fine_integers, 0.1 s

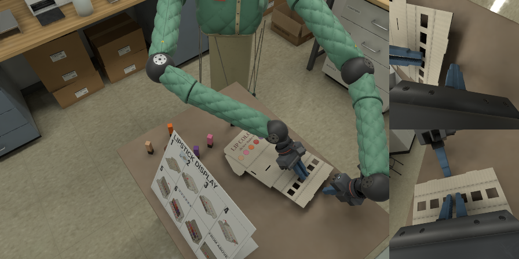R 894 349 896, 40 59 -70, 83 -56 0, 10. L 939 434 872, -28 -45 -85, 45 72 -53, 0. Base. Camera 1461 97 1931, -58 -15 -80, -14 99 -8
89404,34923,89617,-23044,-12217,-9642,958,93942,43405,87247,-7926,-27700,7972,0,0,0,0

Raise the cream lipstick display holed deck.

89007,35243,89580,-22712,-12631,-9479,0,93982,43410,87236,-7922,-27698,7966,0,11,5,2
